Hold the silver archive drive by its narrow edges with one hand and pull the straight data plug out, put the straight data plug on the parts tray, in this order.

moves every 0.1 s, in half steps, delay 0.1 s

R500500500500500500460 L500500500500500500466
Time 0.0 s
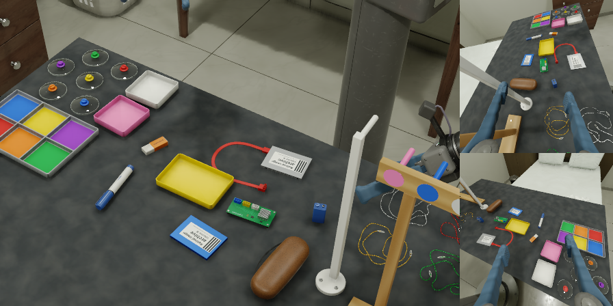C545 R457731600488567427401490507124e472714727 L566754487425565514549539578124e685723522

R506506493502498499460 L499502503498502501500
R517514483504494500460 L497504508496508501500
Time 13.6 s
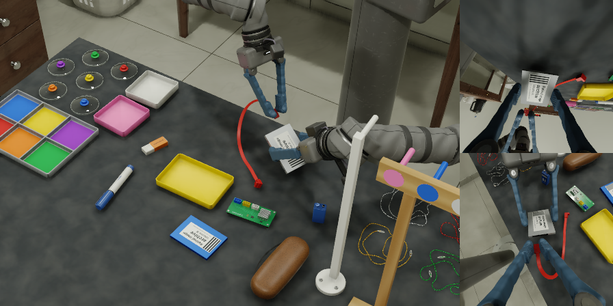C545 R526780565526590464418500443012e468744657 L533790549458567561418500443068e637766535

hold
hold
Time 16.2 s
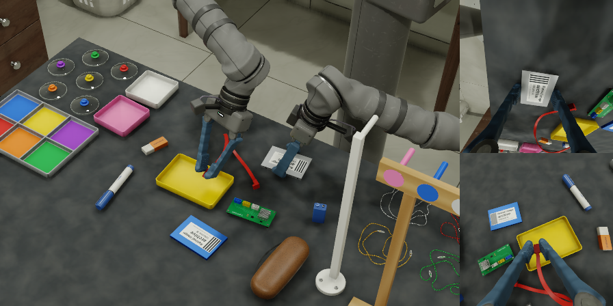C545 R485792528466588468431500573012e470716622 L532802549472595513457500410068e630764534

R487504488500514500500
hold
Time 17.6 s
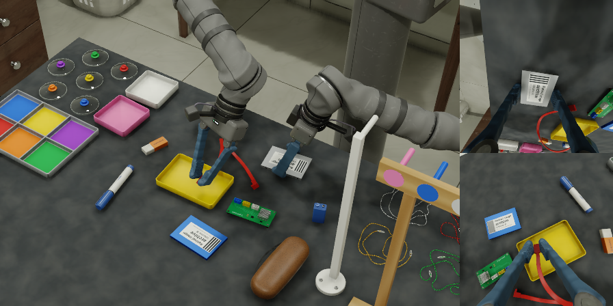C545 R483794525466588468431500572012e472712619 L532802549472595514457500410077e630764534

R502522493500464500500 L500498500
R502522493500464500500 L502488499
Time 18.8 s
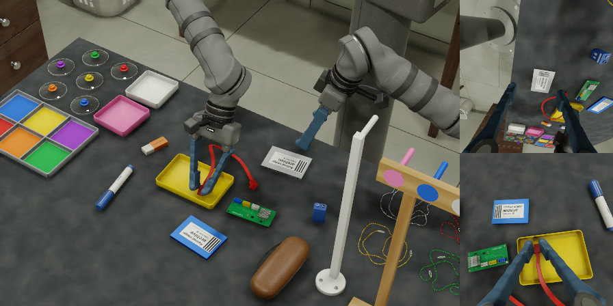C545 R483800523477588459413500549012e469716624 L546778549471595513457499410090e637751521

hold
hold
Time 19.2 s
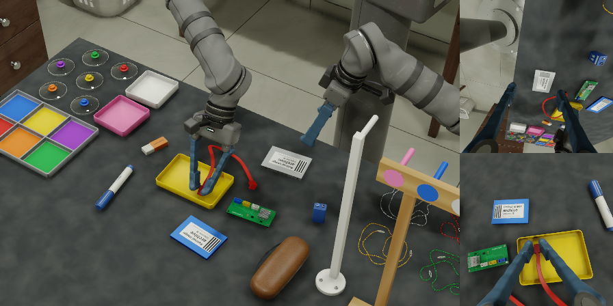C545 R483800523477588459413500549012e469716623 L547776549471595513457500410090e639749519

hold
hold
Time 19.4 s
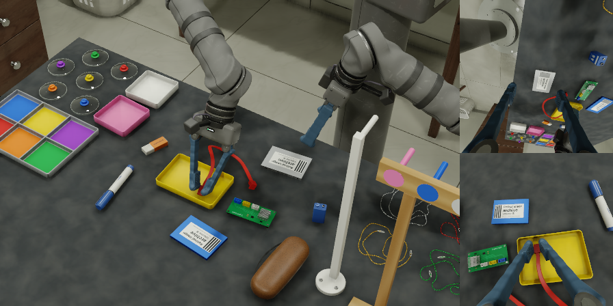C545 R483800523477588459413500549012e469716623 L547776549472595513457500410090e639749519

hold
R500500500500500500515
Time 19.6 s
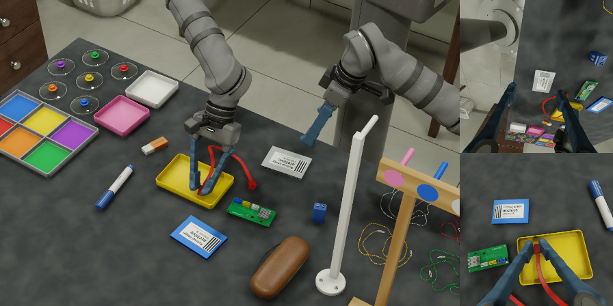C545 R483800523477588459413500549012e469716623 L547776549472595514457500410090e639749519

hold
hold
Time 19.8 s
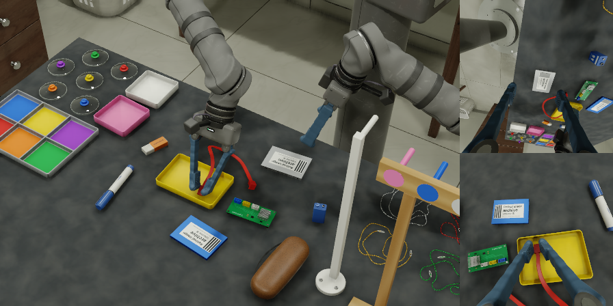C545 R483800523477588459413500549012e469716623 L547776549472595514457500410090e639749519

hold
hold
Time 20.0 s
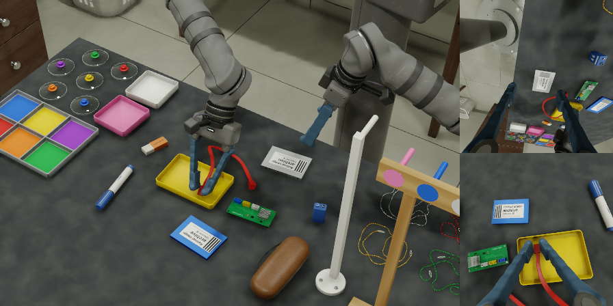C545 R483800523477588459413500549022e469716623 L547776549472595514457500410090e639749519

hold
R500496500
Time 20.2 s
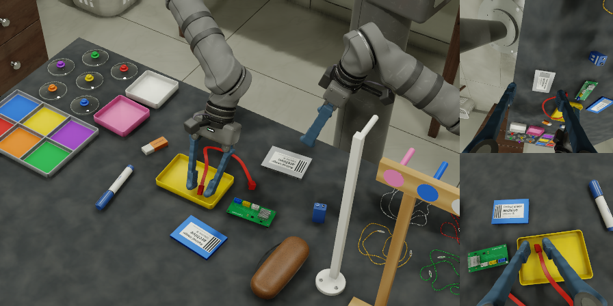C545 R483800523477588459413500549028e469716623 L547776549472595514457500410090e639749519

R501484502
R501462504
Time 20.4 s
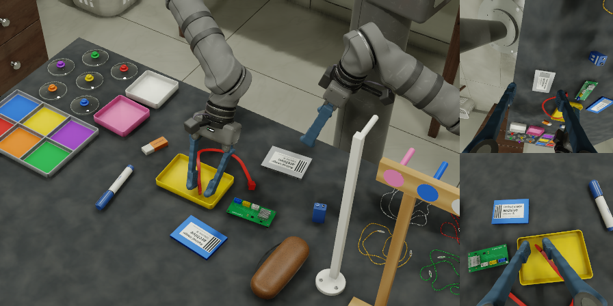C545 R483799523477588459413500549028e469716623 L547776549472595514457500410090e639749519

R501434504
R501412502
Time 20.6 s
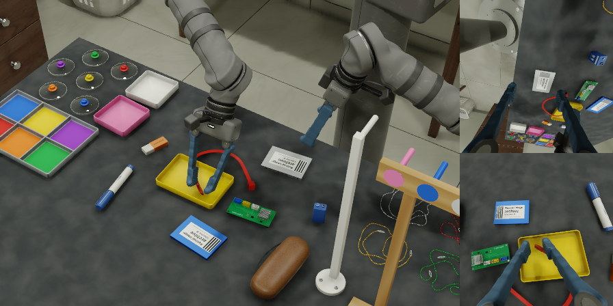C545 R483796524477588459413500549028e469714624 L547776549472595514457500410090e639749519

R500400500
R499404498
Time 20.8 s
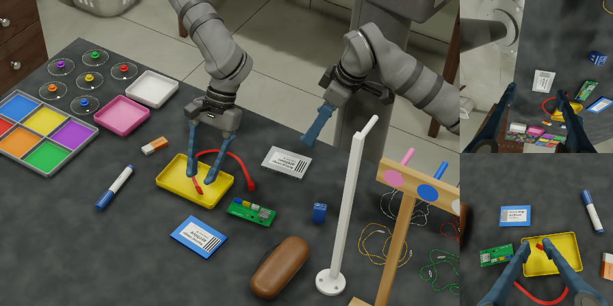C545 R483786524477588459413500549028e467707625 L547776549472595514457500410090e639749519

R499424496
R499450498
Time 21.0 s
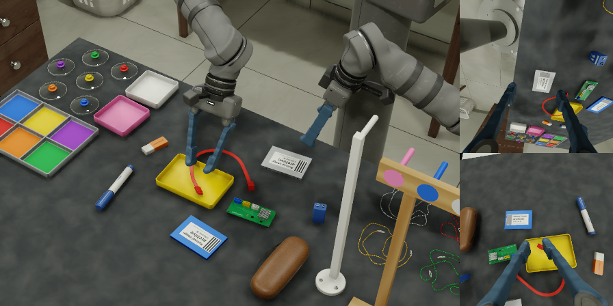C545 R483778524477588459413500549028e466703625 L547776549472595514457500410090e639749519

R499474498
hold
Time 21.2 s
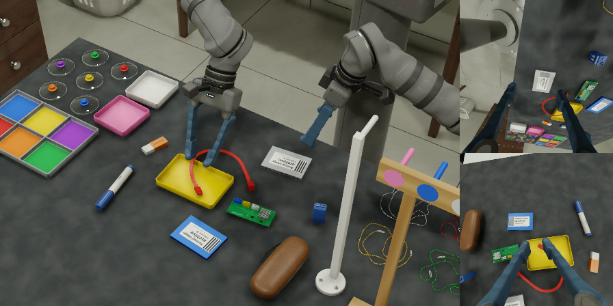C545 R483775524477588459413500549028e466702625 L547776549472595514457500410090e639749519

hold
hold
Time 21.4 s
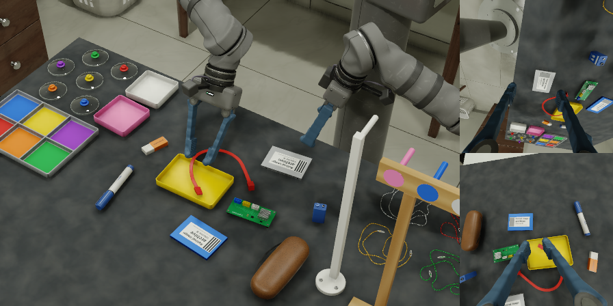C545 R483775524477588459413500549028e466701625 L547776549472595514457500410090e639749519

hold
hold
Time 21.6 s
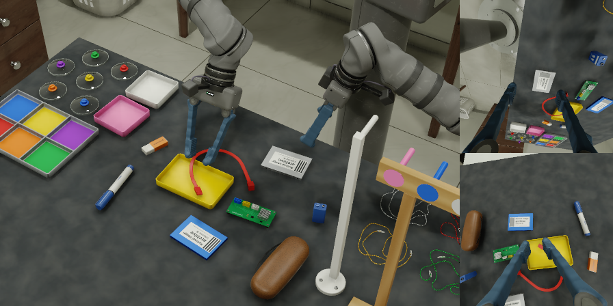C545 R483775524477588459413500549028e466701625 L547776549472595514457500410090e639749519

hold
hold
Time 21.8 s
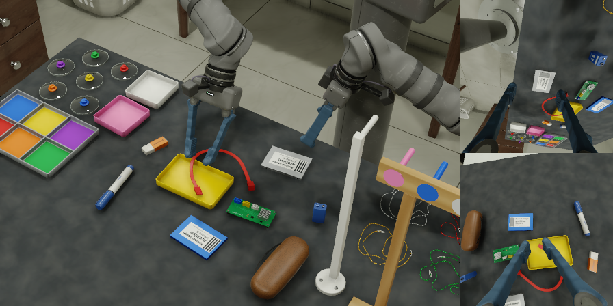C545 R483775524477588459413500549028e466701625 L547776549472595514457500410090e639749519

hold
hold
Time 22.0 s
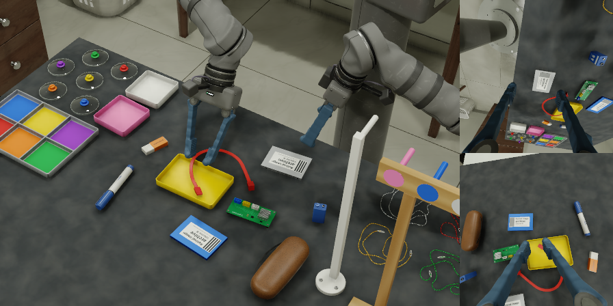C545 R483775523477588459413500549028e466701625 L547776549472595514457500410090e639749519

hold
hold
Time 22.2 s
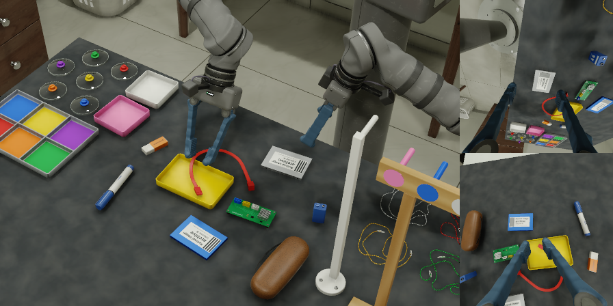C545 R483775523477588459413500549028e466701625 L547776549472595514457500410090e639749519

hold
hold
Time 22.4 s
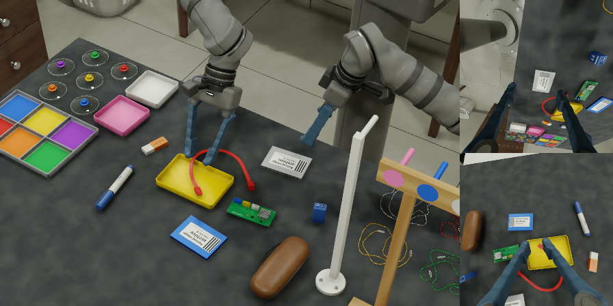C545 R483775523477588459413500549028e466701625 L547776549472595514457500410090e639749519

hold
hold
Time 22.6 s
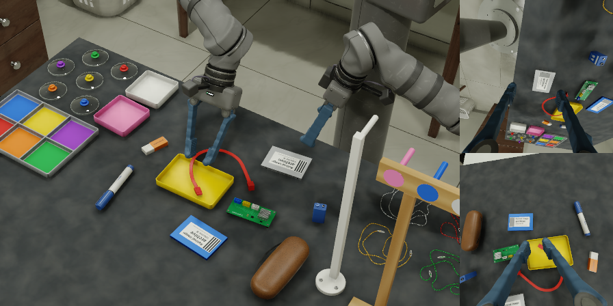C545 R483775523477588459413500549028e466701625 L547776549472595514457500410090e639749519

hold
hold
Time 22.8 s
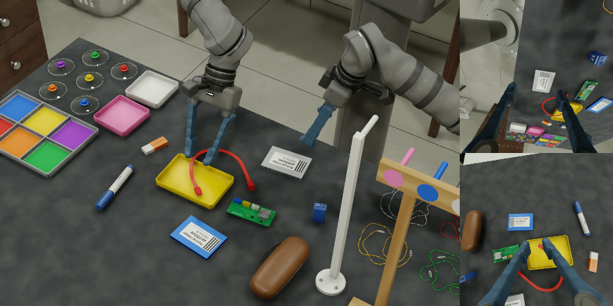C545 R483775523477588459413500549028e466701625 L547776549472595514457500410090e639749519

hold
hold
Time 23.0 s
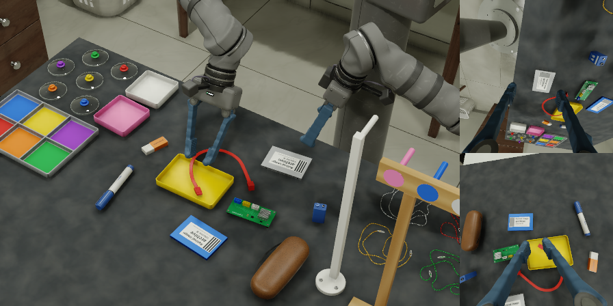C545 R483775523477588459413500549028e466701625 L547776549472595514457500410090e639749519

done
